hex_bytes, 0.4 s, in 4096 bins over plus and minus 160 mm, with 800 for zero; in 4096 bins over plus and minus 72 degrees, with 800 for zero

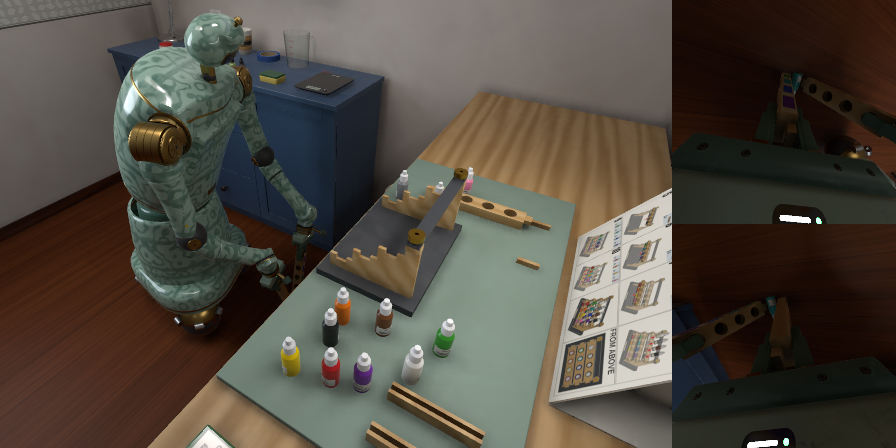R -212 1159 1046, 14 95 27, -38 31 -87, 21. L -134 1157 1210, -12 96 -27, -40 -29 -87, 21. Base. Camera 1347, 1 63 78, 100 -2 0

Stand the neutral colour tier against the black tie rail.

8057B784E800800800FFF805843851800800800FED800800800
